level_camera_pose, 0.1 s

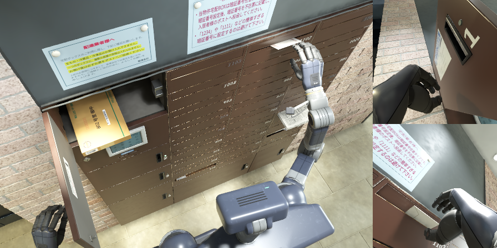R 391 856 772, -28 16 95, -6 -99 15, 50, tips 15 14 124, 21 79 125, 4 79 125, -12 80 121, -28 82 110. L -364 1017 264, 20 24 95, 16 95 -27, 11, tips 15 -34 124, 21 -60 125, 4 -60 125, -12 -61 122, -28 -63 109. Camera 2338, 1 87 50, 100 -2 0
R598714443472516595494401515050t500500500i500500500m500500500r500500500l500500500 L409754316520524595516595473011t500500500i500500500m500500500r500500500l500500500

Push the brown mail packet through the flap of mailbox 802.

R598715442478529593493404528050 L409754316521524595516595473012
